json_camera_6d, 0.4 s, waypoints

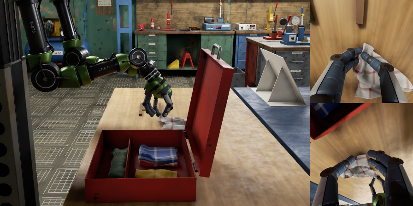R 14 39 1462, 6 91 41, -93 -10 35, 30, tips 0 -24 145, 12 23 146, -12 23 147. L 36 58 1734, 1 96 27, 100 0 -3, 0, tips 0 7 145, 12 -6 147, -12 -4 147. Base. Camera 545, 0 -96 -27
{"right": {"position": [0.014, 0.039, 1.462], "rotation": [-0.362, 0.407, -0.839, -0.930, -0.097, 0.355], "gripper": 0.030, "thumb": [0.000, -0.024, 0.145], "index": [0.012, 0.023, 0.146], "middle": [-0.012, 0.023, 0.147]}, "left": {"position": [0.036, 0.058, 1.734], "rotation": [0.029, -0.269, 0.963, 1.000, 0.001, -0.030], "gripper": 0.000, "thumb": [0.000, 0.007, 0.145], "index": [0.012, -0.006, 0.147], "middle": [-0.012, -0.004, 0.147]}, "base": [0.000, 0.000, 0.000]}

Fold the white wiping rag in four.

{"right": {"position": [0.024, 0.047, 1.510], "rotation": [-0.238, 0.328, -0.914, -0.971, -0.058, 0.232], "gripper": 0.030, "thumb": [0.000, -0.024, 0.146], "index": [0.012, 0.023, 0.146], "middle": [-0.012, 0.023, 0.147]}, "left": {"position": [0.036, 0.058, 1.734], "rotation": [0.029, -0.269, 0.963, 1.000, 0.001, -0.030], "gripper": 0.000, "thumb": [0.000, -0.009, 0.137], "index": [0.012, 0.008, 0.140], "middle": [-0.012, 0.009, 0.140]}, "base": [0.000, 0.000, 0.000]}
